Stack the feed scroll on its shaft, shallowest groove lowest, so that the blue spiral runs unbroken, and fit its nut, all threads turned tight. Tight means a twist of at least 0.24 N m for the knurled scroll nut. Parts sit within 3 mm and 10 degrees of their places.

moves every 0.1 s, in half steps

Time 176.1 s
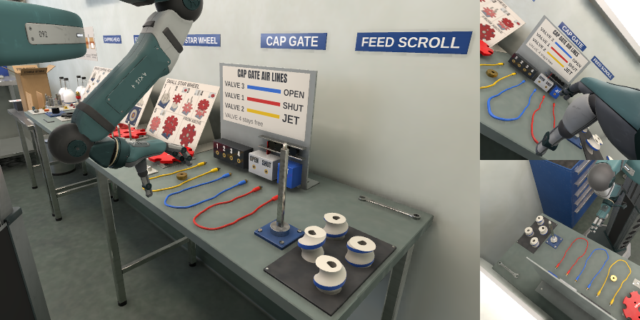C520 R456575426534588533569453555096t515488623i523605624m506606625e468479431

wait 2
Ri501500500
Ri502500500m501500500
Rm502500500
Rm502500500
hold
Ri501500500
hold
Rt500501500i500499500m500499500
R515498494501508504500t500511501i500485501m500488500
R538494486502520512500t500513501i500485501
R555492477503528518500t500513501i500488500m500488500
R565490474503530518500t500506500i500496500m500495500
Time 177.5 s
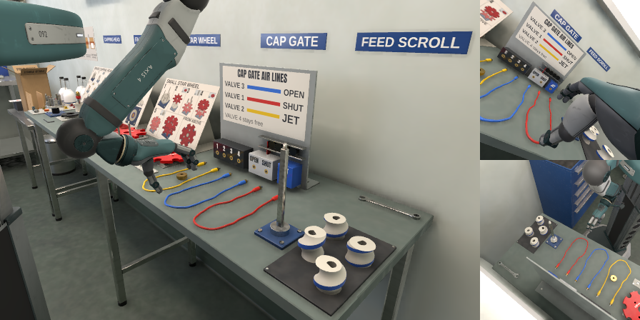C520 R462574423531590530578457546077t515501624i524590625m506594625e474473425

R567492473505532517500t500504500m500495500
R571490473505532519500t500504500i500498500m500499500
R570490471505532519500t500510500i500495500m500496500
R572490469507532519500t499500500i500501500m500498500
R574490468507532519500t500498500i500502500
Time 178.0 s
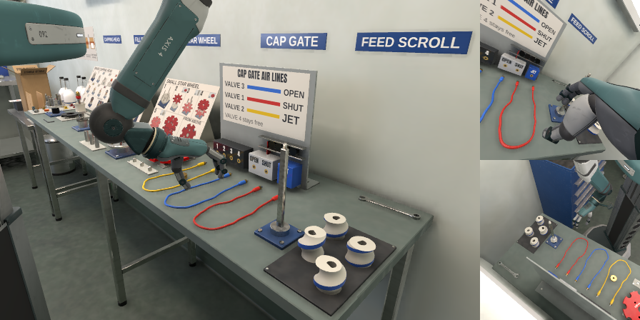C520 R480572416524593528594471519063t515509624i524586625m506589625e483456411

R578490468507532519500
R580490467507530521500t500498500
R580490465507530521500
R582488465509530519500
R586488466509530519500
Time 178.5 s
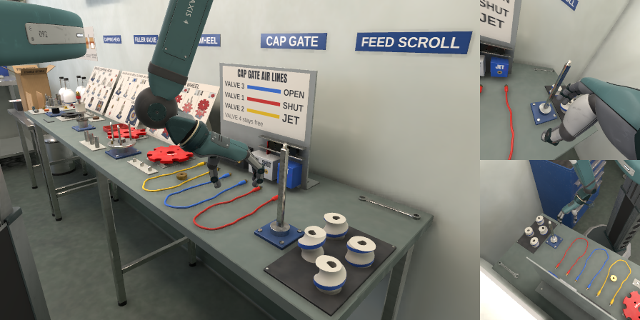C520 R500570408514594530599488491069t515505625i524589625m506589625e485439397

R590490468509530521500
R592490467509530521500
R594488467511530521500
R596488467511530521500
R596488467509528521500
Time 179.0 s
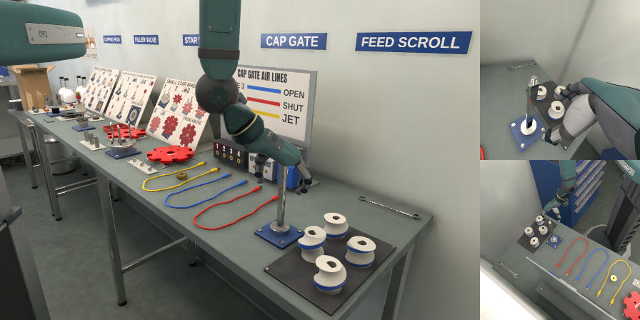C520 R523567400506593537593508464069t515505625i524589625m506589625e484429387

R600488468509528521500
R600488468509528521500
R602490468509530521500
R600490468509528521500
R596490469509528521500
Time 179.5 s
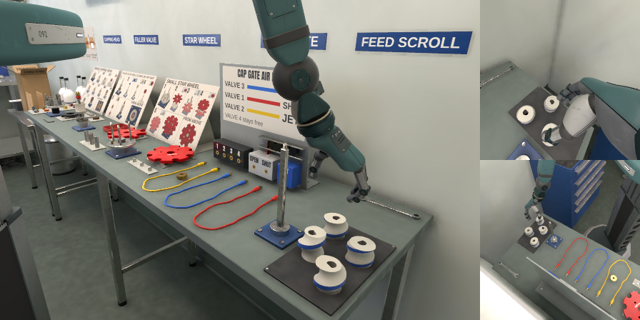C520 R549564393499589545578529444069t515505625i524589625m506589625e486431381

R587492472507524519500
R573492476506520513500
R548494482503514508500
R521496491
hold
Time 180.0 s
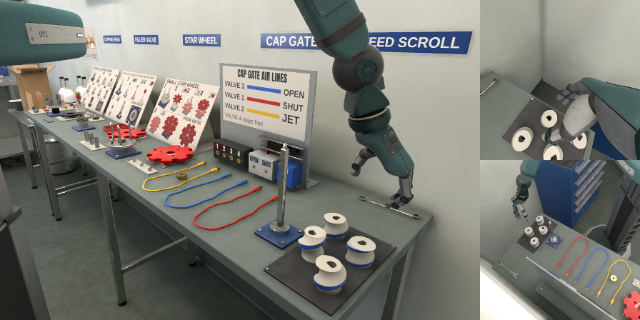C520 R565563388496587550564540435069t515505625i524589625m506589625e488439378

R498500500500500500500
hold
R500500500
R500504500
R500518500e500518500
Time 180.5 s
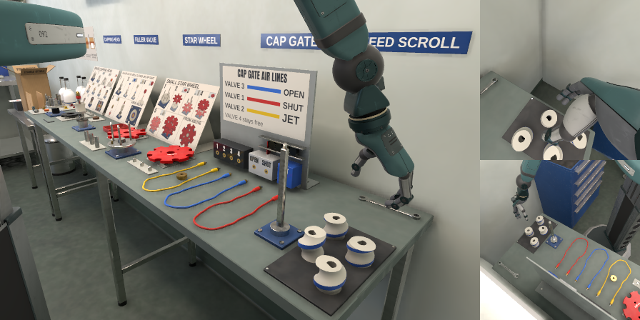C520 R565563388496587550564540435069t515505625i524589625m506589625e488439378

R500534500e500534500
R500548500e500548500
R500552500e502550500
R500548500e502546500
R500536500e500536500
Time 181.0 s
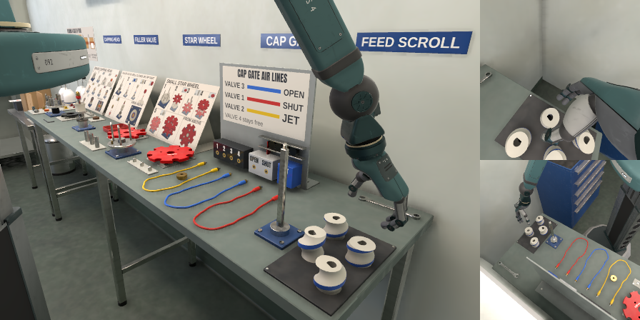C520 R565575388496587550564540435069t515505625i524589625m506589625e488451378

R500536500e500536500
R500534500e500534500
R500532500e500532500
R500522500e498524500
Re496512501
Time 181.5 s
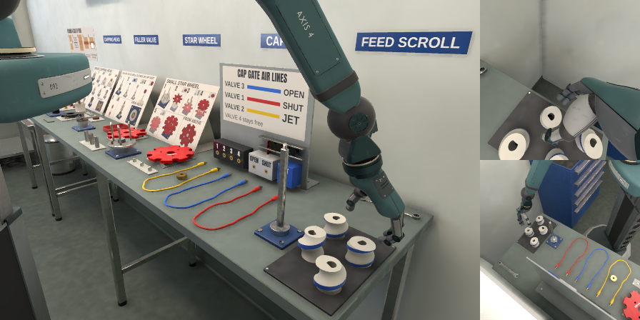C520 R565583388496587550564540435069t515505625i524589625m506589625e488459378

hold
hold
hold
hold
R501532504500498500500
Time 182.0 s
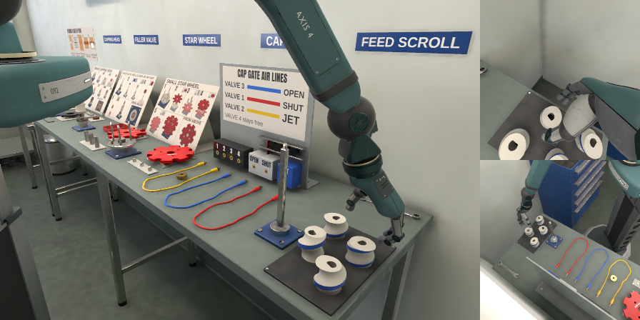C520 R565583388496587550564540435069t515505625i524589625m506589625e488459378

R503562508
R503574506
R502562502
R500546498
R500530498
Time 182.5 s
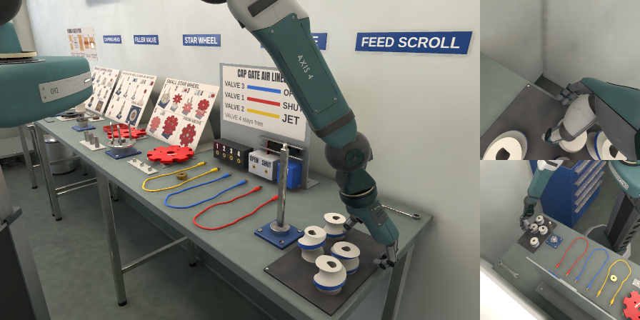C520 R565598389496587550565540435069t515505625i524589625m506589625e490473378

R500516498
hold
hold
hold
R500484500
R500466502
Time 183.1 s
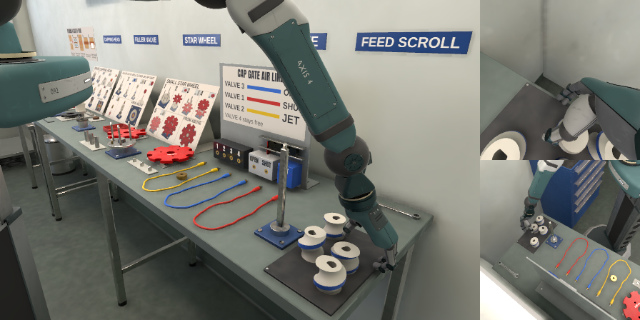C520 R565598389496587550565540435069t515505625i524589625m506589625e490474378

R500448502
R498438500
R500438500
R500448500
R500470500
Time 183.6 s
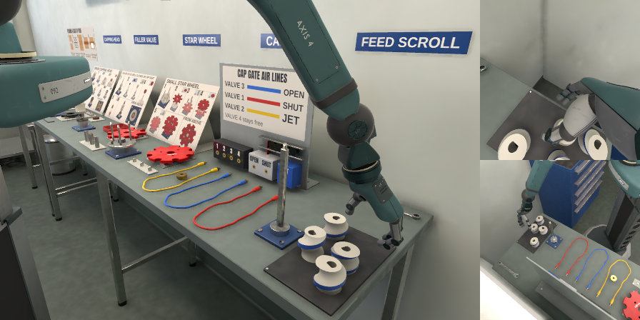C520 R565584389496587550565540435069t515505625i524589625m506589625e488461378

R500488500
hold
hold
R480500491500502502500
R462498480499502504500
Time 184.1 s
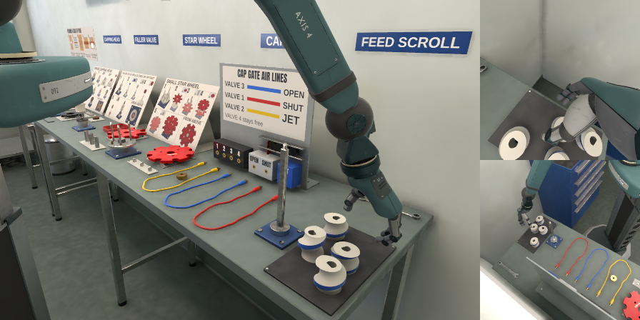C520 R562583388496587550564541435069t515505625i524589625m506589625e488459378

R454498475499504506500
R456498477499504508500
R473500484
hold
hold
hold
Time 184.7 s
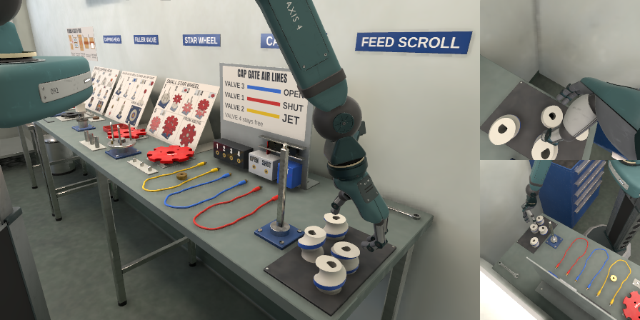C520 R555582384493586550561543434069t515505625i524589625m506589625e487454376

R500530500
R500560500500502500500
R500572500
R500560500
R498544500
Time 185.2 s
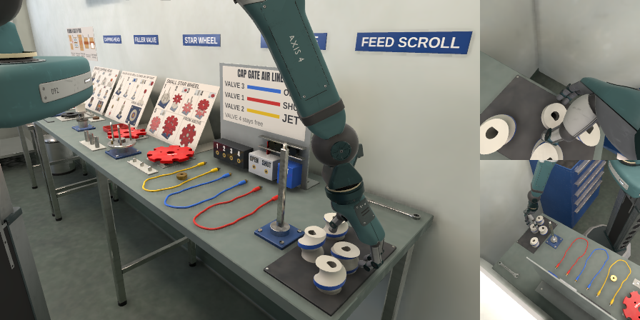C520 R555595384493586550560544433069t515505625i524589625m506589625e489465376

R500530500
R500516500
hold
R500500498500500500500
hold
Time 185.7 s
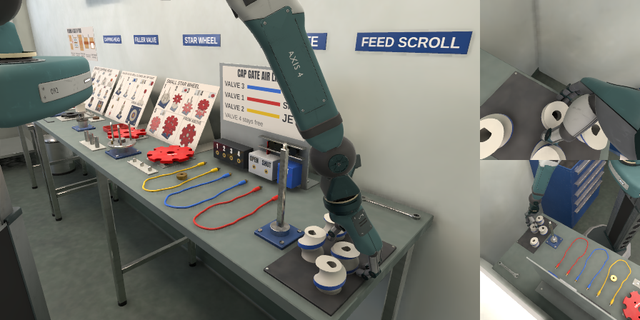C520 R555599384493586550561543433069t515505625i524589625m506589625e490468376

Rt500505500i500494500m500494500
R500502500t500511500i500488500m500488500
R500504500t500511500i500488500m500488500
Rt500505500i500489500
Rt500502500i500502500m500500499
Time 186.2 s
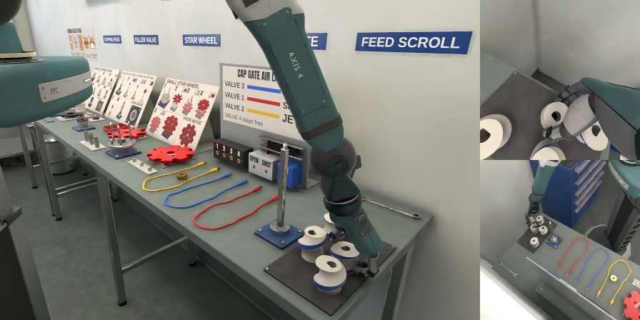C520 R555599384493586550561543433054t515509625i524576626m506580626e490469376

Rt500505500m500500499
R500502500498498502500
R502500502495484505500t500508500i500499500m500497500
R504500501491470507500
R505500503489464508500
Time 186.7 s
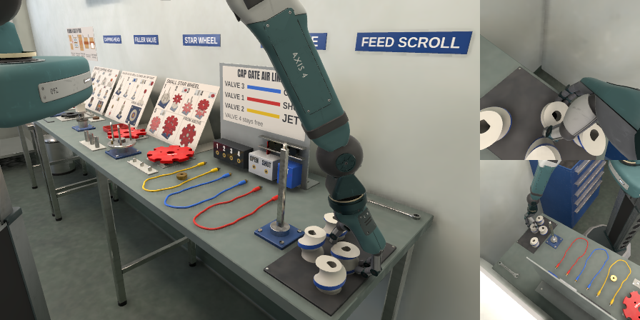C520 R555599384483588545568543440055t516511625i524579626m506581625e490470376

R505500503489462508500t500506499
R505500505491462507500m500496499
R505502505491462505500t499506499
R505502505491462505500
R503500506490462504500
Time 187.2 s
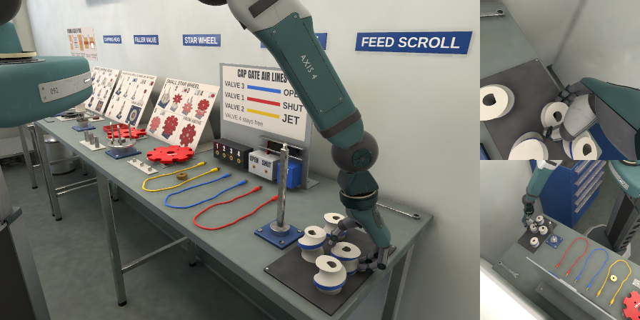C520 R556599385465589528582543463054t515511624i524579626m506581625e490474377

R503500506492460503500
R501500506492460503500
R501500506492462503500
R501502508492462501500
R501502508492460501500
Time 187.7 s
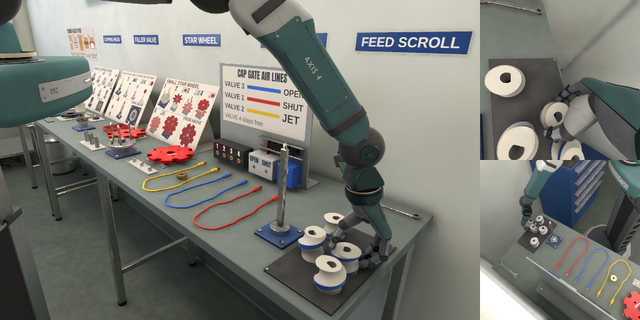C520 R556599385457590508590543491054t515511624i524579626m506580625e490476378

R501502506492460501500
R499502506492462499500
R499502506494462499500
R499500506492460499500
R497502507492460499500
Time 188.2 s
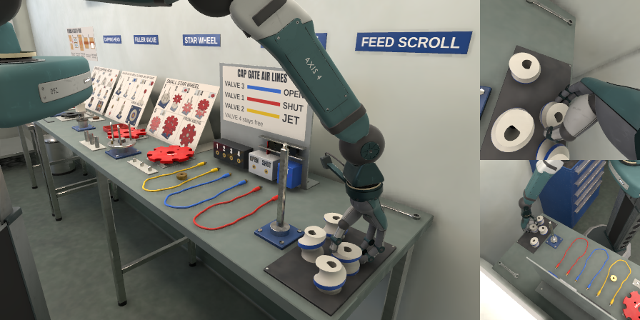C520 R556599386459590486588543520054t515511624i524579626m506580625e490477380

R497502507492462499500
R497502507491462497500
R497502505491460497500
R497502505491460497500t501506500m500499500
R497502505491462497500
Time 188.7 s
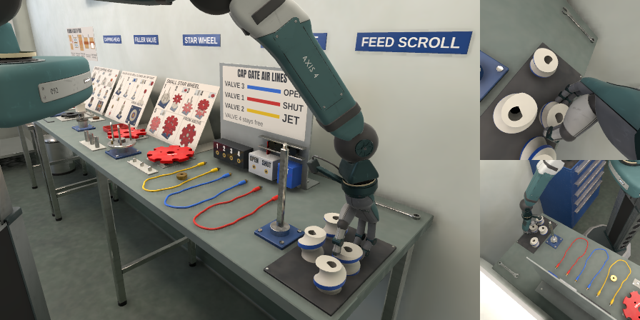C520 R556599386470589467577543547054t515511624i524580626m506580625e490476382

R494502503491462495500
R494500503491462493500
R494500503491462493500
R494502503491462491500
R494502503491466491500
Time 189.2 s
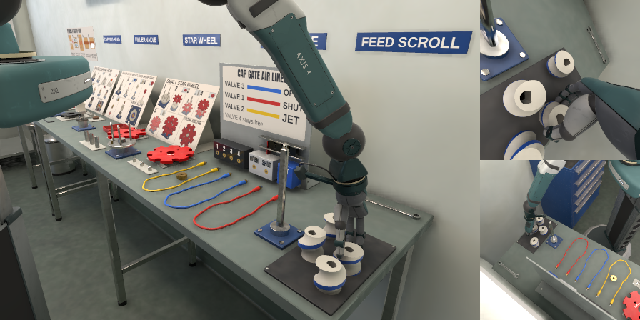C520 R555599387490588453560543567054t515511624i524580626m506580625e490473384

R496502503495478495500
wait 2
Rt501504500
Rt500501500i500499500
R500500498500500500500t500499500i500501500m500501500
Rt500497500i500504500m500504500
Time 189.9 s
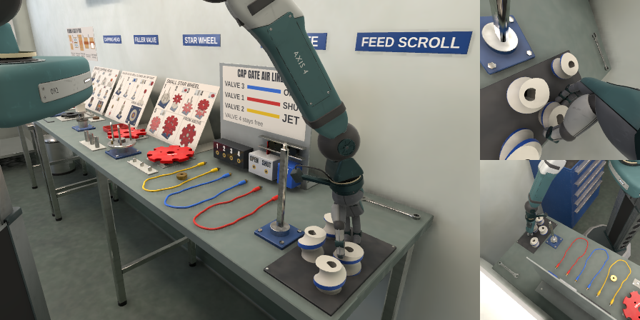C520 R555599387494587451556544570056t515510624i524581626m506580625e490472385

Rt500497500
Rm500503500
R500500500500502498500t500499500i500502500m500502500
R500496498504506487500t500501500
R499494496508512472500t500501500
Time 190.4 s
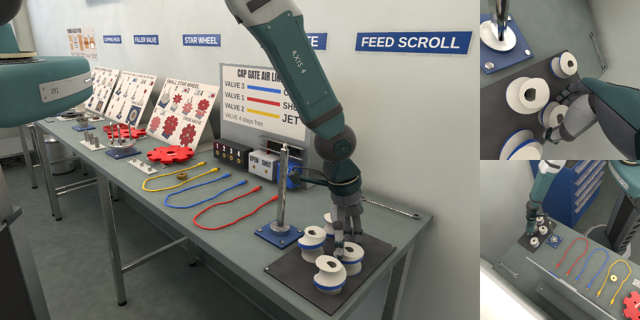C520 R555599387498588452561539569062t515508624i524585626m506584625e490471385

R499492496509514466500
R499492496511514466500
R501490496511514466500
R499492496511514468500
R500496498507508479500
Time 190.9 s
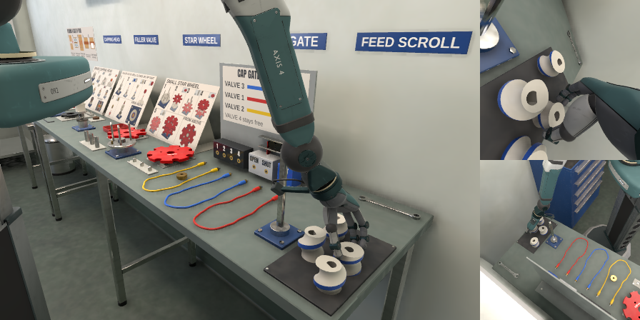C520 R556597386519590459577512563061t515508624i524585626m506585625e489465383

hold
R500500500
R500500500500500500500
Rt500506500i500495499m500494500
R500500498t500513500i500489499m500488500
Ri500488500m500488500
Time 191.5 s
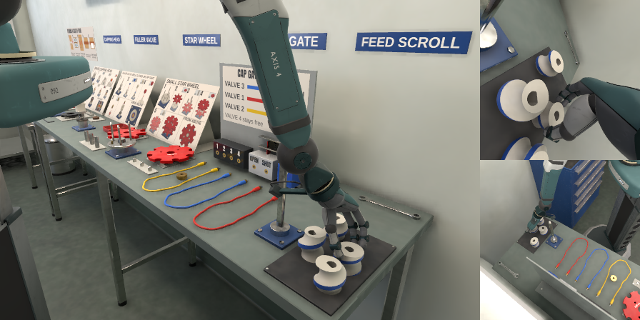C520 R556597386520589460577511562051t515513624i524580625m506579625e489465383

Rt500497500i500488500
Rt500504499i500501500m500498499
Rt501513498i499501499m500497498
Rt502521497i499500499m500497498
R500492500t501516498i499496500m500494499
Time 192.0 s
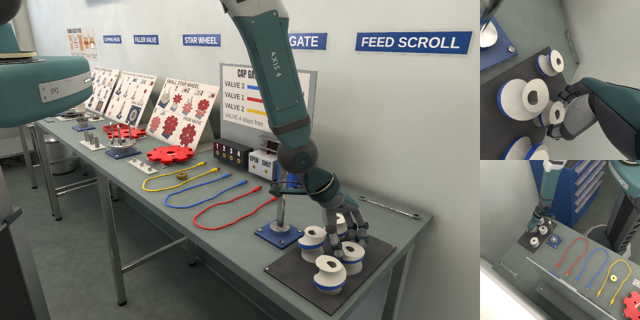C520 R556597386520589460577511562046t515516624i524576625m506578625e489465383

R500482500t501515498i499492499m500489498
R503464504
R503448508500498500500
R500426514498496498500
R493414521498494498500
